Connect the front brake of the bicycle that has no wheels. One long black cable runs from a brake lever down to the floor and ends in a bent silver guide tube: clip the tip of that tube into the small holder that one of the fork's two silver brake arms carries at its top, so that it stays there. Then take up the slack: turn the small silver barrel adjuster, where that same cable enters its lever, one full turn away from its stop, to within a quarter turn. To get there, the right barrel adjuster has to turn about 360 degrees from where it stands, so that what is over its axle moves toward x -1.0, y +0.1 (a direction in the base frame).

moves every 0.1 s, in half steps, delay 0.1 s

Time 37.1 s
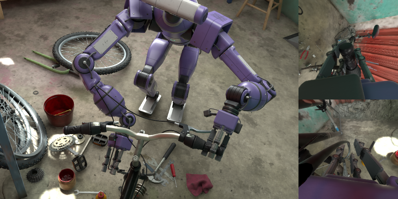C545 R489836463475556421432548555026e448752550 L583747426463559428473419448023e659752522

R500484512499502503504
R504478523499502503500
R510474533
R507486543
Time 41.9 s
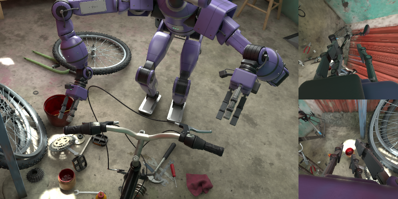C545 R428823530474555421431547555033e419713604 L591709443462558428473418449058e666726528

R500462500e508460505 L500462500e496460505
R500460500e506458506 L500460500e494460506
R500460500e506458503 L499462498e493462504
R501468502502500499500e507464500 L499470498e491466505
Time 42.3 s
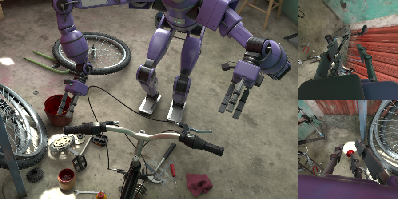C545 R428814530473554420431547555033e420704605 L591700443462558428473418449058e665718529

R502480499e510472497 L499480498e492474507
R499494503 L499494498502500499500e493490504
Le495502499
hold
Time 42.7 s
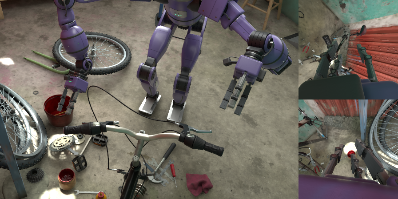C545 R429809530474555420431547555033e422699605 L591695443462558428472419449058e664712531

hold
hold
R498450501491504512531 L497498518502506499480
R498402501480506526500 L494498534503512498500
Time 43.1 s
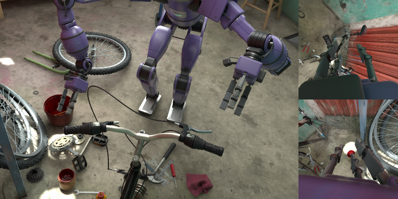C545 R429810530474555421431547555033e422699605 L591696443462559428472419448058e663713530

R497384502476510530500 L496494540503516498500
R491386501475514529500e495472512 L495496538505516497500
R486388492476518526500 L491498536507514496500
R484386481476520526500 L487496538508512498500
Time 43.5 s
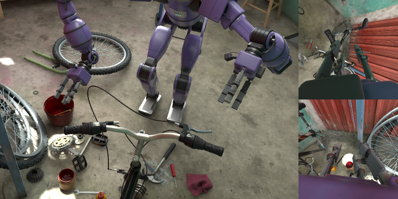C545 R427787531458535416427541554054e420692610 L590695451456561434465421449038e665713532

R484388472477524523500 L485496537509512499500
R482392462475528520500 L485496534507512500500
R485396451474530515500e508504458 L484496532509512499500
R491402445475532513500e511510444 L481498535511510498500
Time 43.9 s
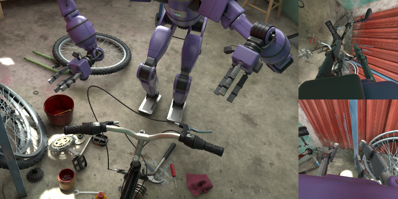C545 R424766527442515420429539559064e420690608 L587694458452565441461424448038e666711533

R496404438476536507500e513510436 L477498532512506500500
R500412433479538501500 L476500530512504500500
R507418426482540490500 L475500529513504499500
R515428424485540479500 L474498527514504501500
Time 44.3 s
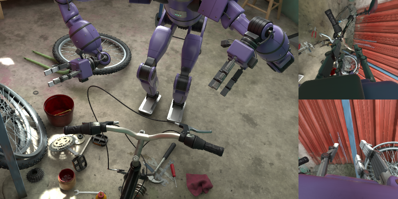C545 R422742512421497439445547569064e423692595 L582694466448570450457429444038e665709531

R526446426490538467500 L473500525516502500500
R535462433494534455500 L470504525515498498500
R540480442500526449500e534492436 L468506521516496495500
R541496452504518444500 L467506519516496495500
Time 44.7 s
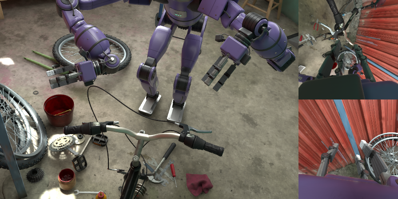C545 R428730496408515464480561576064e431693578 L576695472449576459456436437038e663704527

R543508458506512443500 L468508517516494495500
R543514463505506441500 L467514515515492494500
R545516466505500441500 L468516512515492491500
R546518468503496442500 L467516510515492491500
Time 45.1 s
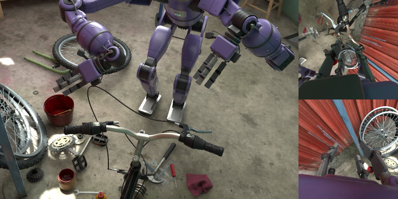C545 R436731488417549475511560579064e436692569 L570696475453581465457445429038e658699521

R544520469500492442500 L469520507513492490500e469482474
R541520471499488443500 L470524504509492488500e475474478
R538518473494484443500e483502526 L472524503507492489500e471480478
R532516472488480444500 L473524502507492489500e469484479
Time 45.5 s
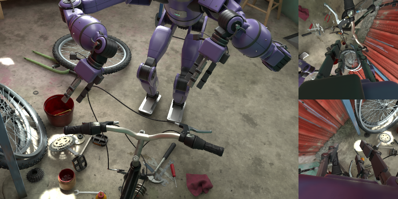C545 R446735481447581474533548581064e436693570 L563701477462588471458456421038e650695515

R524512470481478448500 L475526501506492487500e470480481
R513510471475476454500 L475528501504494486500e468486482
R497508472465472465500 L475528501504496486500e465488481
R482508473457470479500 L477528500502496485500e468482482
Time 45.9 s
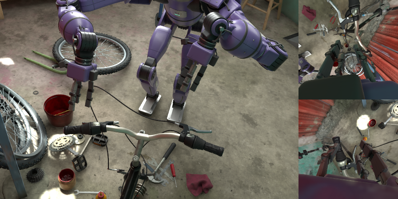C545 R453738473492590458539542582064e431695578 L556707477474593474459465416038e643691510

R471508482454468497500 L477528500501496486500e469478483
R470508492452468512500 L477530500499496487500e469480486
R476510503453468523500 L479530501498496485500e463490485
R483510507459472529500 L481528500498498485500e461492486
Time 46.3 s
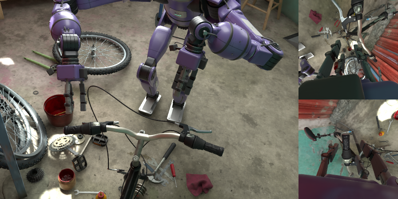C545 R449739469511572431523565572064e425700593 L551714477486596475458471414038e636687506

R492510507476484519500 L487518498499498491500e479494492
R499502503492494507500
hold
hold
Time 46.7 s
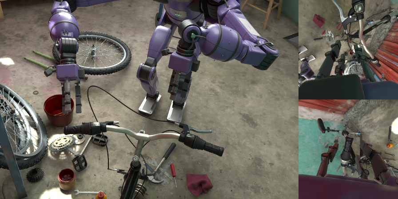C545 R447740470512559420504580560064e423701602 L548718477493596474457473414038e631686504

hold
R500502500
R498502501
R498502501
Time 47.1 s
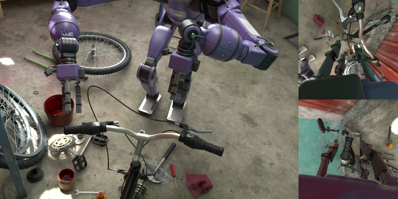C545 R447740470512559420504580560064e423701602 L548718477493596474457473414038e631686504

hold
hold
R501506495
R504512484500500500497
R508522470
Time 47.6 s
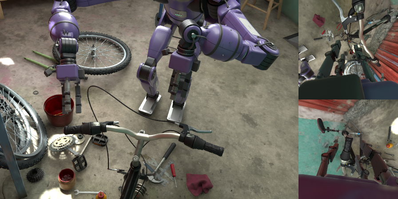C545 R447741469512559420504580560064e423701601 L548718477493596474457473414038e631686504

R510530457498500501495
R510534450
R511536447498500501495
R509532453
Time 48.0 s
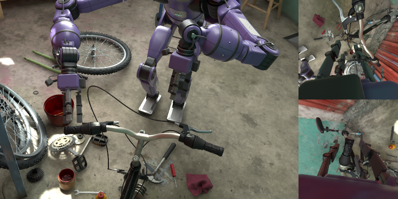C545 R448747461512559420504580560059e427708593 L548718477493596474457473414038e631686504

R507528461501502502496
R503524470
R504518475
R501512483
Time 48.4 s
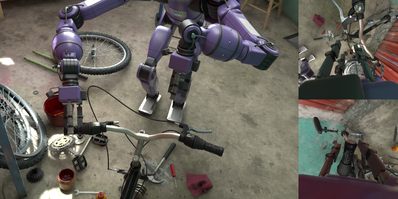C545 R450753452511559420504580560050e432713585 L548718477493596474457473414038e631686504

R502506492
R501502497
hold
hold
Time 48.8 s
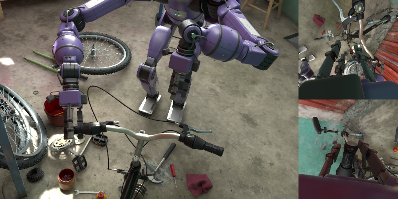C545 R451755449511559420504580560050e434714582 L548718477493596474457473414038e631686504

R500500500499500498460
R500500500499500498460
R500500500500500500460
hold
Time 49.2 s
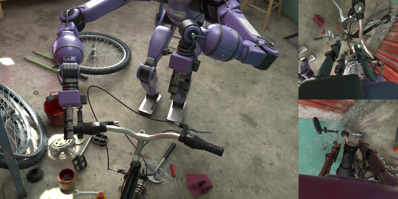C545 R451755449511559420504580560050e434714582 L548718477493596474457473414038e631686504

hold
R500500500500500500460
R499496498498500501467
hold
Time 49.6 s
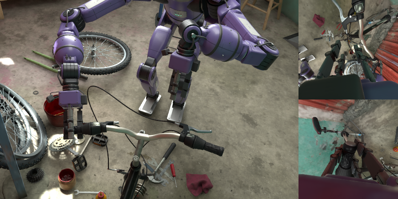C545 R451756449511559420504580560030e434714582 L548718477493596474457473414038e631686504

hold
hold
hold
hold
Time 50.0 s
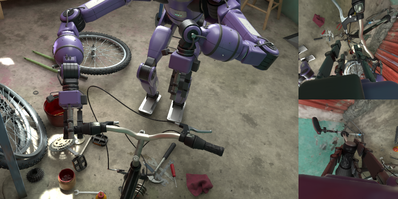C545 R451756449511559420505580560030e434714582 L548718477493596474457473414038e631686504

R500498500 L499506498505500497500
R500500500498500501500 L497512495510500494497e488490495
L496520489517500493500e480480493
L494524482524498490496e469480491
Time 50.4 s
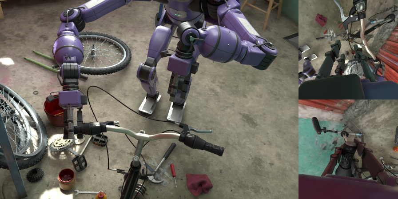C545 R451756449511559420505580560030e434714582 L548719476496598479456479412038e630685504

L492532479530498487500e455484487
L489534478530498484500e448486487
L489534478530498484500e438486486
L489534478529498485496e437488488
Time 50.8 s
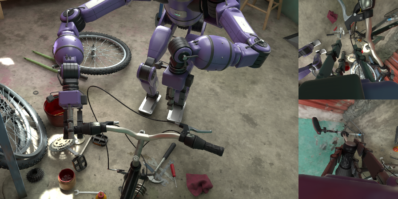C545 R451756449511559420505580560030e434714582 L546727471506600502457505410034e620681501

L491534477529498485500e432490491
L491534477529498485500e421494493
L491532480527500486500e416496496
L492528482525500487500e418498502
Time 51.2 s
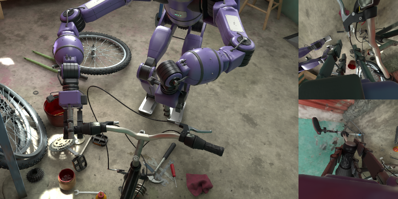C545 R451756449511559420505580560030e434715582 L544734466517595525460530413030e605679499

L495518487517498490500e436500505
L498512492509498495500e463500504
hold
hold
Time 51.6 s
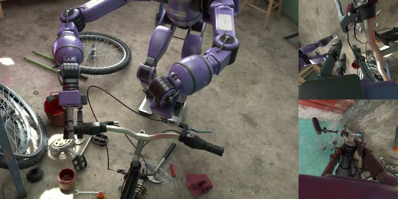C545 R451756449511559420505580560030e434714582 L543738464522590537463543418030e590679499

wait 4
R501498502
hold
hold
L503504501
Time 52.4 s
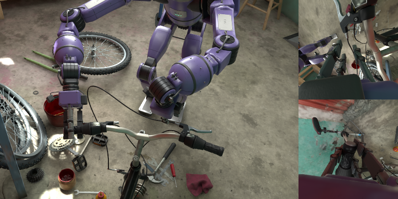C545 R451756449511559420505580560030e434714582 L543738464522590536463542417030e590679499

L504510502e504496500
L508518505e508494498
L510524508e515500498
L512530509
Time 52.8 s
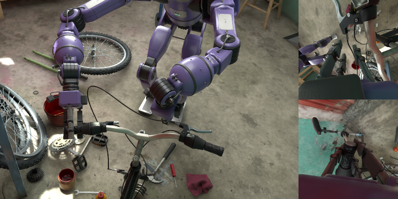C545 R451756449511559420505580560030e434714582 L544741465522591536463542417030e591679499

L513532511
L513532511
L511528507
L508520505
